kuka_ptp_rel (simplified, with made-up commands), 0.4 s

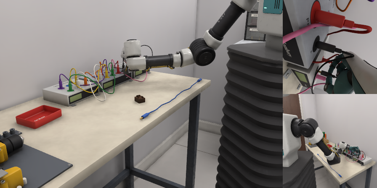R joints 19 24 69 -49 -94 22, 362 -586 82, -71 -55 -43, 59 -81 6, 0, tips 18 35 107, 20 56 109, 7 45 63, -10 44 56, -22 42 50. Torso joints 362. Base. Camera 761 765 390, -28 -90 -33, -95 30 -1

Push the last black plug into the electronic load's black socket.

PTP_REL {A1 0.18, A2 -0.32, A3 -0.50, A4 -0.31, A5 0.18, A6 0.29}
GRIP(0.6)
SET_thumb({thumb_x -0.1, thumb_y 1.7, thumb_z -0.6})
SET_index({index_x 0.3, index_y -1.5, index_z -1.2})
